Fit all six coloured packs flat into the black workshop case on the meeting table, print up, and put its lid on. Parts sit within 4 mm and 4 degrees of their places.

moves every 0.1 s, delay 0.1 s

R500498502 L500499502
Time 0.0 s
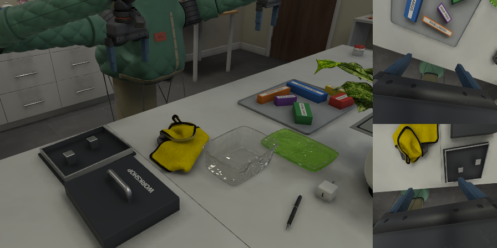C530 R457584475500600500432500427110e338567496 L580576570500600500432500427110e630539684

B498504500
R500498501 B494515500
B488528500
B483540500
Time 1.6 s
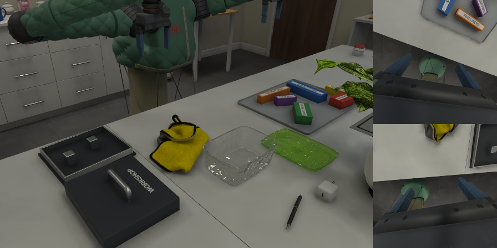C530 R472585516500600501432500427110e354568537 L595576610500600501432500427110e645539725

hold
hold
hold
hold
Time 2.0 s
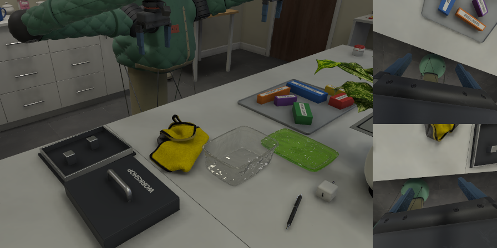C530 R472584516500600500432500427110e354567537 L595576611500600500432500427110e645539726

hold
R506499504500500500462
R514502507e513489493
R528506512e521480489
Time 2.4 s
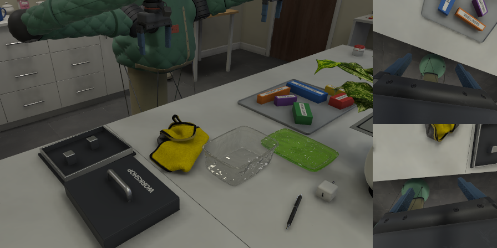C530 R473585517500600500432500427098e354567537 L595576611500600500432500427110e645539726

R539510516500501500500e527468488
R546510519500502500500
R549511520500502500500
R551512521499502499500
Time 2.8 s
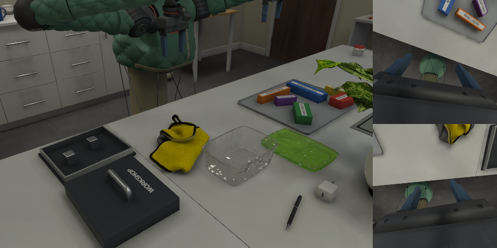C530 R490589523499600501430500428072e364555532 L595576611500600500432500427110e645539726

R551512521499503499500e549464487
R550512520500503499500e551465489
R551512521500503499500e556467490
R550512520500503499500e557471492
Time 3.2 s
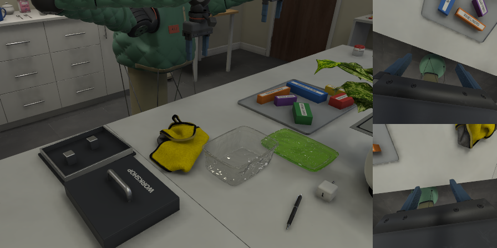C530 R512595530499600500428499431072e384540527 L595576611500600500432500427110e645539725

R551511520500503499500
R551511521500503499500
R551512521500503499500e563483495
R552512521500503499500e564484498
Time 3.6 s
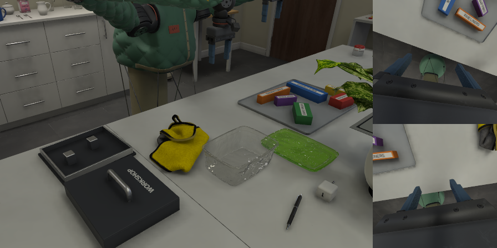C530 R531600537499600500425500434072e406529524 L595576611500600500432500427110e645539725

R552512520500503499500e564488500
R550512520e563493501
R550511520500502499500e563495503
R551511520500503499500e566497506
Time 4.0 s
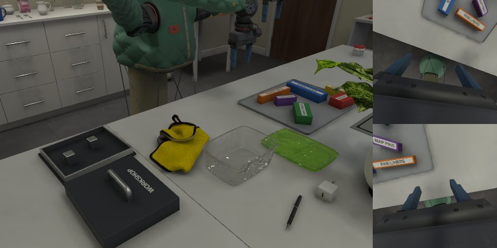C530 R556607546499600500423500437072e431523523 L595576611500600500432500427110e645538725

R550512520499503499500e563501507
R551512520499503499500e562504508
R551512520500503499500e562506510
R550512520500503499500e561508513
